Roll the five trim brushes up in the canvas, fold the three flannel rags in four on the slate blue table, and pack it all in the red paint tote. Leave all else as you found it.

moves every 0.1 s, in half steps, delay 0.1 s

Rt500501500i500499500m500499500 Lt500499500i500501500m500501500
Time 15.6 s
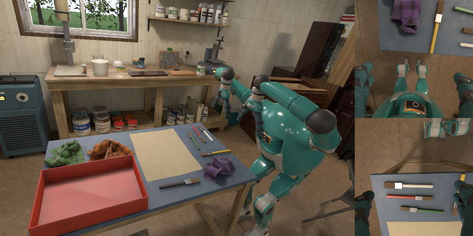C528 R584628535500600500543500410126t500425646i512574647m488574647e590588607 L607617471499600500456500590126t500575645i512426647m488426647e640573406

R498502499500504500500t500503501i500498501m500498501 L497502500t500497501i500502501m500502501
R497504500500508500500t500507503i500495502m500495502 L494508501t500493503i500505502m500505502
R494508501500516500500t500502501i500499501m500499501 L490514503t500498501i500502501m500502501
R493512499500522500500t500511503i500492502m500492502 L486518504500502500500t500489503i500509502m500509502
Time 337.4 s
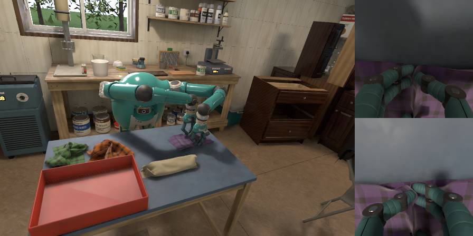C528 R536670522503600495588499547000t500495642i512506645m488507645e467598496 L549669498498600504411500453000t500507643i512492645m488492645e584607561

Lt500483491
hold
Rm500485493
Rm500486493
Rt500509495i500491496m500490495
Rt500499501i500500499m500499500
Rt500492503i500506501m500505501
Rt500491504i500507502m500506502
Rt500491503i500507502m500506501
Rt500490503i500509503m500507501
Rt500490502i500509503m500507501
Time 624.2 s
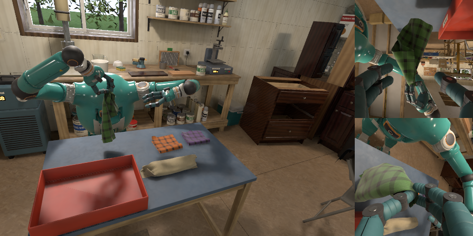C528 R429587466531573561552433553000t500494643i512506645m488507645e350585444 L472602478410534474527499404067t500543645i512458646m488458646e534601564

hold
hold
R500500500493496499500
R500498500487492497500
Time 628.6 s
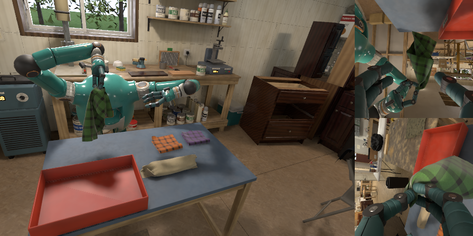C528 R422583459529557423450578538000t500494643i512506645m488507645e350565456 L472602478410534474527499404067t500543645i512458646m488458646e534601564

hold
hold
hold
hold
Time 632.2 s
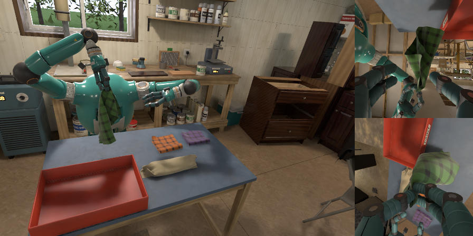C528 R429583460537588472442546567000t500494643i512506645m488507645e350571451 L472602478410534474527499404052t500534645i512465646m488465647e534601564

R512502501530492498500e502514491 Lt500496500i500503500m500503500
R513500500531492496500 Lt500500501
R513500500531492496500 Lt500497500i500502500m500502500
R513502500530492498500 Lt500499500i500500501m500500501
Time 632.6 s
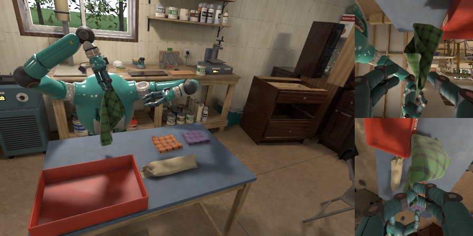C528 R432584461540591498438529572000t500494643i512506645m488507645e352576448 L472602478410534474527499404045t500531646i512469646m488469646e534601564

R513502500530492498500 Lt500500499i500501500m500501500
R513502500529492495500 Lt500499500i500502500m500502500
R513502500529492495500 Lt500496499m500503499
R510502500528492497500 Lt500499500i500503500m500502500
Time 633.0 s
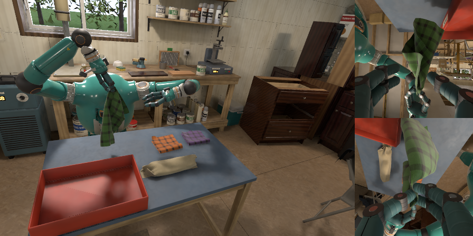C528 R435584462542589517434517574000t500494643i512506645m488507645e354579447 L472602478410534474527499404043t500530645i512470646m488470647e534601564

R508502499524494499500 Lt500496499i500504499m500504499
R507500501517496498500 Lt500501500i500501500m500499500
R504500501508496499500 Lm500500501
Lt500502501
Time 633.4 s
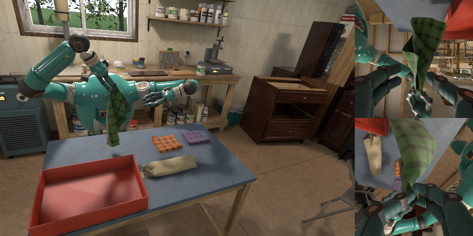C528 R436584462542585533431506572000t500494643i512506645m488507645e356584445 L472602478410534474527500404038t500528645i512472646m488472646e534601564

hold
Lm500501500
hold
hold
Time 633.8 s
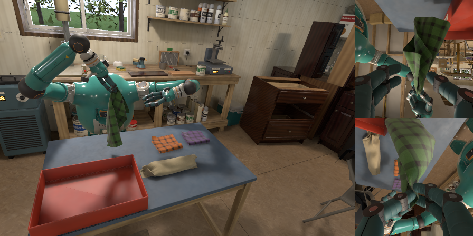C528 R436584462542585533431506572000t500494643i512506645m488507645e357584445 L472602478410534474527499404040t500529645i512472646m488472647e534601564

hold
hold
hold
hold
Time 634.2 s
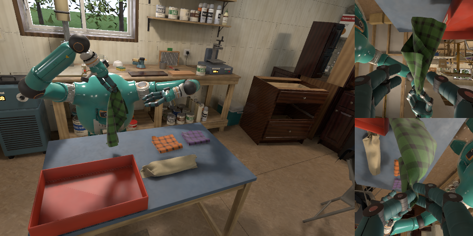C528 R436584462542585533431506572000t500494643i512506645m488507645e357584445 L472602478410534474527499404040t500529645i512472646m488472647e534601564

hold
hold
hold
hold
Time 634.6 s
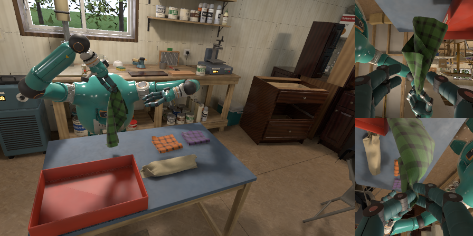C528 R436584462542585533431506572000t500494643i512506645m488507645e357584445 L472602478410534474527499404040t500529645i512472646m488472647e534601564

hold
hold
hold
hold
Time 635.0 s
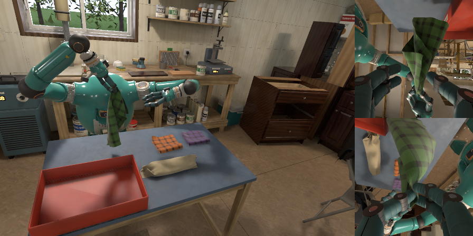C528 R436584462542585533431506572000t500494643i512506645m488507645e357584445 L472602478410534474527499404040t500529645i512472646m488472647e534601564

hold
hold
hold
hold
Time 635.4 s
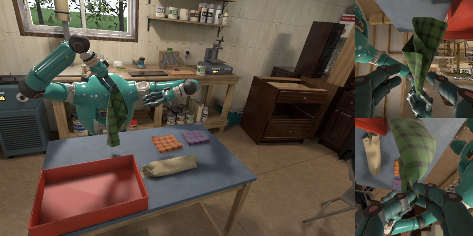C528 R436584462542585533431506572000t500494643i512506645m488507645e357584445 L472602478410534474527499404040t500529645i512472646m488472647e534601564

hold
hold
hold
hold
hold
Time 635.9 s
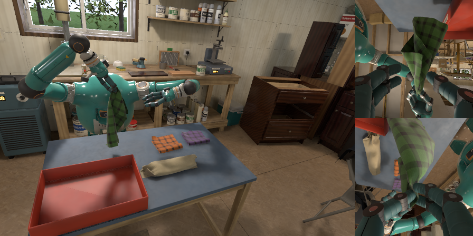C528 R436584462542585533431506572000t500494643i512506645m488507645e357584445 L472602478410534474527499404040t500529645i512472646m488472647e534601564

hold
hold
hold
hold
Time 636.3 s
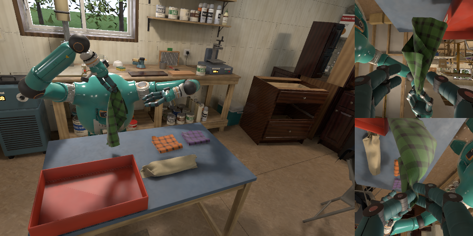C528 R436584462542585533431506572000t500494643i512506645m488507645e357584445 L472602478410534474527499404040t500529645i512472646m488472647e534601564

hold
hold
hold
hold
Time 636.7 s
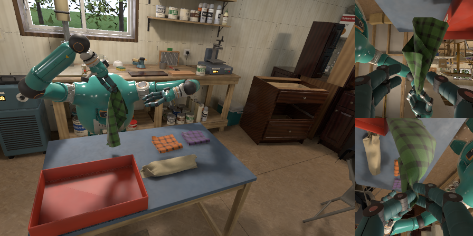C528 R436584462542585533431506572000t500494643i512506645m488507645e357584445 L472602478410534474527499404040t500529645i512472646m488472647e534601564

hold
hold
hold
hold
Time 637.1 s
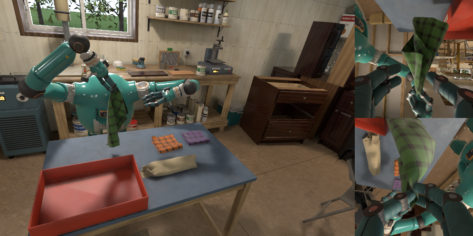C528 R436584462542585533431506572000t500494643i512506645m488507645e357584445 L472602478410534474527499404040t500529645i512472646m488472647e534601564

hold
hold
hold
R500500500499496502500 L500500497500504500500
R500500500499492502500 L498500496500506500500
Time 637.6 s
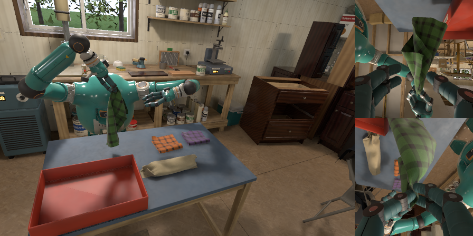C528 R436584462542585533431506572000t500494643i512506645m488507645e357584445 L472602478410534474527499404040t500529645i512472646m488472647e534601564

R500500500499488502500e509490505 L498500493500510500500
R500500500496484502500 L497500490500512500500
R500500500495482503500 L497500490500512500500
R503500500495480503500 L497500490500512500500
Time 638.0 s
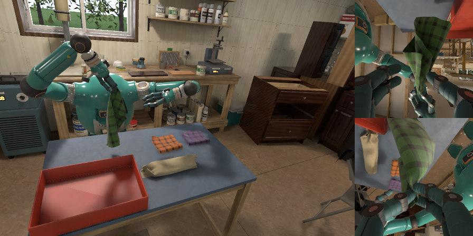C528 R436584462537586535425506566000t500494643i512506645m488507645e359583445 L472602477408534481521500402040t500529645i512472646m488472647e534603559

R503500500496480502500 L499502489500512500500
R502500501496482502500e515490507 L499502489500512500500
R500498500496482502500e507480511 L497500490502514501500
R500498500495482503500 L496500492500514500500
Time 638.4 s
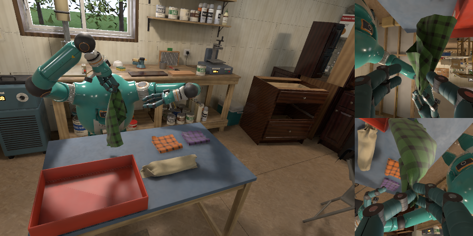C528 R437584462531588537416506554000t500494643i512506645m488507645e363582447 L472602475407534489512499401040t500529645i512472646m488472647e534604552

R500500500493482502500 L497500490500512500500
R503502500496482502500 L497500490500512500500
R503500500496480502500 L496500489500512500500
R500498500495480503500 L496502489500512500500
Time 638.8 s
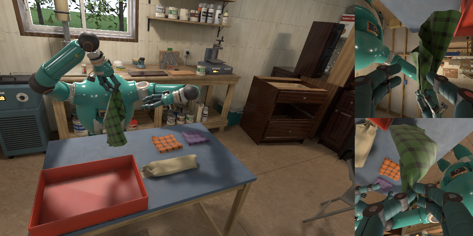C528 R437584462523590538409506540000t500494643i512506645m488507645e368579449 L471601473406534500500500400040t500529645i512472646m488472647e532605542

R500498500495482503500e509480515 L497502490500514500500
R502500501496482502500 L497500490500514500500
R500498500496482502500 L497500490500512500500
R500500500496482502500 L497500490500512500500
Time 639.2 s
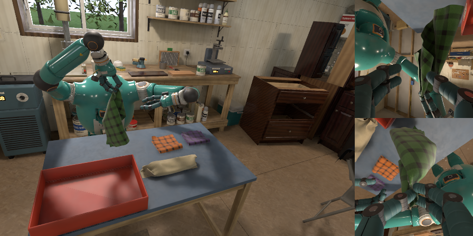C528 R436584462517591537404506528000t500494643i512506645m488507645e369576451 L471602471406534508492500400040t500529645i512472646m488472647e530606537

R500498500496486502500e498472519 L498500493500510500500
R500500500497490500500 L497500495500508500500
R500500500497494500500e499488507 L500500497
hold
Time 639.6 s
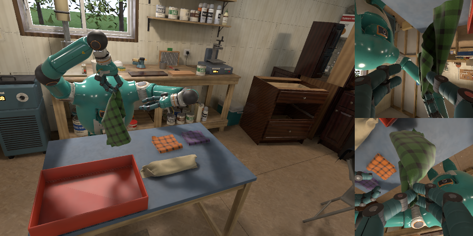C528 R436584462512592537402505517000t500494643i512506645m488507645e370571455 L470601470407534515484500401040t500529645i512472646m488472647e527607531

hold
hold
hold
hold
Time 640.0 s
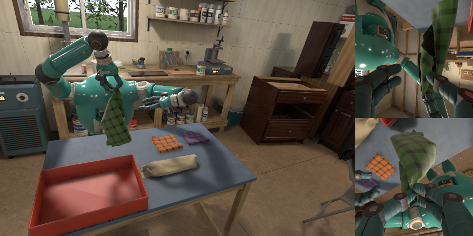C528 R436584462511593536401505516000t500494643i512506645m488507645e369571455 L470602470407534515484500401040t500529645i512472646m488472647e527607531

hold
hold
hold
hold
hold
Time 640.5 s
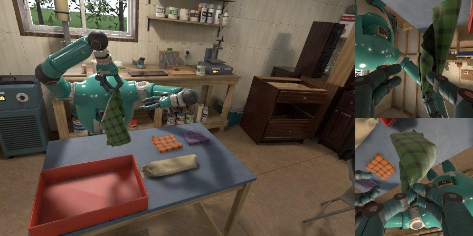C528 R436584462511593536401505516000t500494643i512506645m488507645e369571455 L470602470407534515484500401040t500529645i512472646m488472647e527607531

hold
hold
hold
hold
L492502501t500499500i500501500
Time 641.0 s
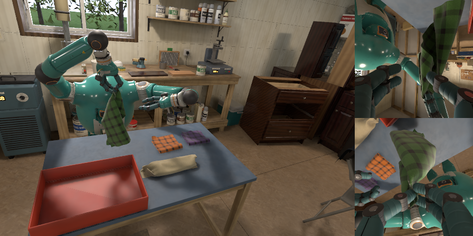C528 R436584462511593536401505516000t500494643i512506645m488507645e369571455 L470602470407534515484500401040t500529645i512472646m488472647e527607531

L482504504t500499500i500500501m500501500
L473506505500498500500t500496499i500503500m500504499
L468508505t500498500m500502500
L464510507500498500500t500495499i500504499m500504499
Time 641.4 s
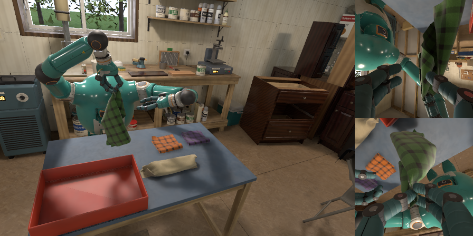C528 R436584462511593536401505516000t500494643i512506645m488507645e369571455 L466603470407534514484500401036t500527645i512473647m488474647e528607532

L462510506500496500500t500499500i500502500m500501500
L462510506t500497499i500503499m500503499
L464510507500498500500t500501500i500499500m500499500
L472508506t500498500i500502500m500502500e501492506
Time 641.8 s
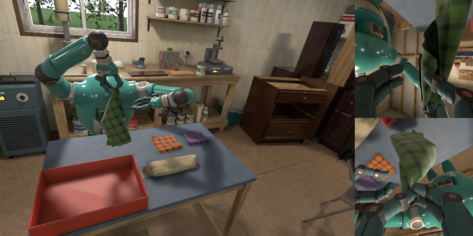C528 R436584462511593536401505516000t500494643i512506645m488507645e369571455 L459605472407534513486500401032t500525645i512476646m488476646e528608533

L481504505500498500500t500495499i500504499m500504499e502494507
L489500501t500491497i500507498m500508498
L497502500t500502501i500499501m500499501
hold
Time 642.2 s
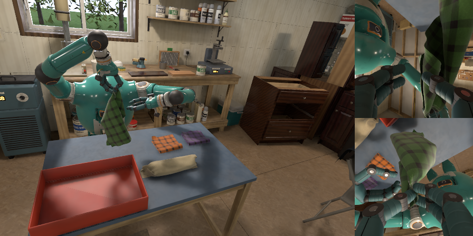C528 R436584462511593536401505516000t500494643i512506645m488507645e369571455 L454606472407534512487500401023t500520643i512480645m488480645e529607533

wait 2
Li500499500m500499500
hold
L497500500
L492502501
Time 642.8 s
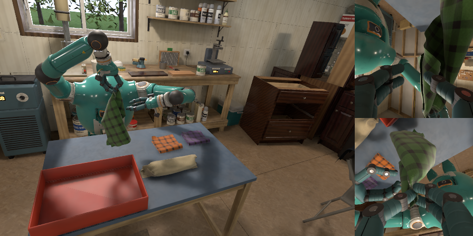C528 R436584462511593536401505516000t500494643i512506645m488507645e369571455 L454606472407534512487500401031t500524645i512476647m488477647e529607533

L486504502
L480506502
L476506504
L473506505
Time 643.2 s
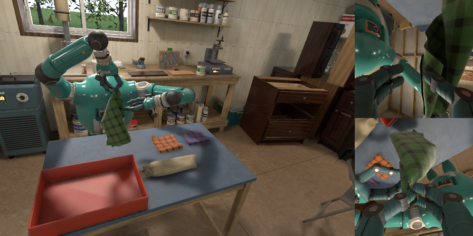C528 R436584462511593536401505516000t500494643i512506645m488507645e369571455 L451607473407534512487500401031t500524645i512476647m488476647e528608533

L473508505
L475508503
L476506504
L475506506
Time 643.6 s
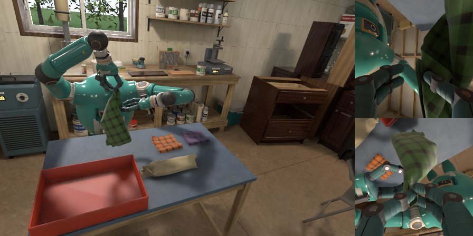C528 R436584462511593536401505516000t500494643i512506645m488507645e369571455 L445609474407534512487500401031t500524645i512476647m488476647e528608532

L476506504
L480506502
L486504502
hold
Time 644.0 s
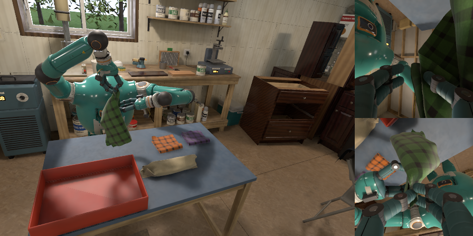C528 R436584462511593536401505516000t500494643i512506645m488507645e369571455 L440610474407534512487500401031t500524645i512476647m488476647e528609531

hold
hold
hold
hold
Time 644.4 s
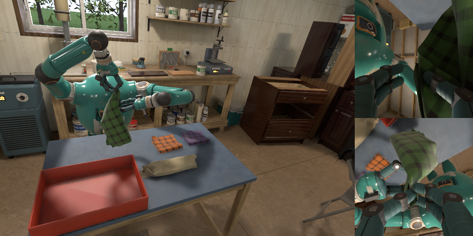C528 R436584462511593536401505516000t500494643i512506645m488507645e369571455 L440610474407534512487500401031t500524645i512476647m488476647e528609531

hold
hold
hold
hold
